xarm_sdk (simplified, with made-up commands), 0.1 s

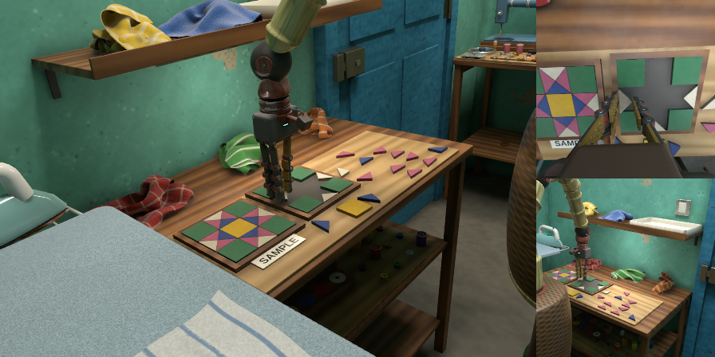R 572 319 812, 0 0 -100, 13 -99 0, 26. Camera -150 893 1273, 72 -54 -43, -63 -77 -9
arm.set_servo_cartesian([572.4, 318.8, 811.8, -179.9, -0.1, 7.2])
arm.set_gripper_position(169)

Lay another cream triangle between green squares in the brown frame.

arm.set_servo_cartesian([573.1, 318.9, 803.8, -179.9, -0.2, 7.2])
arm.set_gripper_position(132)
